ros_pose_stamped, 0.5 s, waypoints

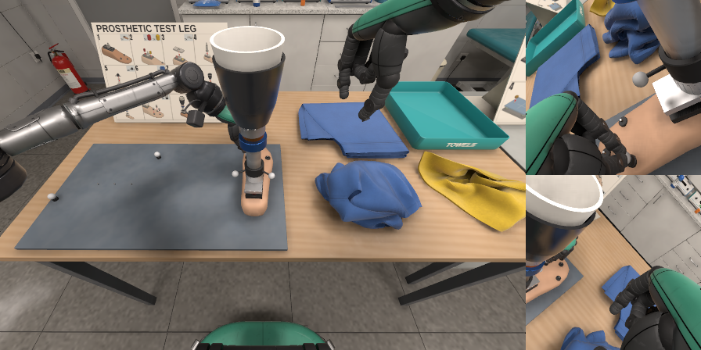R 417 -130 1106, -1 0 -100, 97 26 -1, 24, tips 15 20 124, 15 74 125, 6 44 74, -10 40 66, -22 39 59. L 562 41 875, 1 -4 -100, -13 99 -4, 0, tips 15 -40 124, 18 -50 125, 6 -44 66, -10 -40 59, -21 -40 53. Base. Head 0 42. Camera 145 0 1268, 64 0 -77, 0 -100 0
right_pose: {position: {x: 0.4167, y: -0.1296, z: 1.1058}, orientation: {x: -0.608, y: -0.794, z: 0.003, w: 0.002}}
right_gripper: {position: 0.0244}
right_thumb: {thumb_x: 0.0150, thumb_y: 0.0195, thumb_z: 0.1241}
right_index: {index_x: 0.0150, index_y: 0.0743, index_z: 0.1252}
right_middle: {middle_x: 0.0062, middle_y: 0.0436, middle_z: 0.0740}
right_ring: {ring_x: -0.0097, ring_y: 0.0404, ring_z: 0.0655}
right_little: {little_x: -0.0216, little_y: 0.0392, little_z: 0.0591}
left_pose: {position: {x: 0.5620, y: 0.0412, z: 0.8750}, orientation: {x: -0.066, y: 0.998, z: -0.018, w: 0.005}}
left_gripper: {position: 0.0000}
left_thumb: {thumb_x: 0.0154, thumb_y: -0.0399, thumb_z: 0.1240}
left_index: {index_x: 0.0184, index_y: -0.0501, index_z: 0.1254}
left_middle: {middle_x: 0.0064, middle_y: -0.0436, middle_z: 0.0662}
left_ring: {ring_x: -0.0097, ring_y: -0.0400, ring_z: 0.0593}
left_little: {little_x: -0.0212, little_y: -0.0399, little_z: 0.0533}
base: {forward: 0.0000, left: 0.0000, turn_left: 0.000}
head: {pan: 0.000, tilt: 0.732}

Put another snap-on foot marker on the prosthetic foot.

right_pose: {position: {x: 0.4181, y: -0.1294, z: 1.1056}, orientation: {x: -0.608, y: -0.794, z: 0.003, w: 0.002}}
right_gripper: {position: 0.0247}
right_thumb: {thumb_x: 0.0147, thumb_y: 0.0192, thumb_z: 0.1239}
right_index: {index_x: 0.0143, index_y: 0.0742, index_z: 0.1259}
right_middle: {middle_x: 0.0061, middle_y: 0.0432, middle_z: 0.0733}
right_ring: {ring_x: -0.0098, ring_y: 0.0407, ring_z: 0.0649}
right_little: {little_x: -0.0214, little_y: 0.0392, little_z: 0.0592}
left_pose: {position: {x: 0.5678, y: 0.0944, z: 0.8941}, orientation: {x: -0.070, y: 0.997, z: -0.013, w: 0.003}}
left_gripper: {position: 0.0090}
left_thumb: {thumb_x: 0.0147, thumb_y: -0.0276, thumb_z: 0.1241}
left_index: {index_x: 0.0152, index_y: -0.0635, index_z: 0.1254}
left_middle: {middle_x: 0.0064, middle_y: -0.0435, middle_z: 0.0731}
left_ring: {ring_x: -0.0101, ring_y: -0.0414, ring_z: 0.0634}
left_little: {little_x: -0.0214, little_y: -0.0402, little_z: 0.0567}
base: {forward: -0.0001, left: -0.0001, turn_left: 0.000}
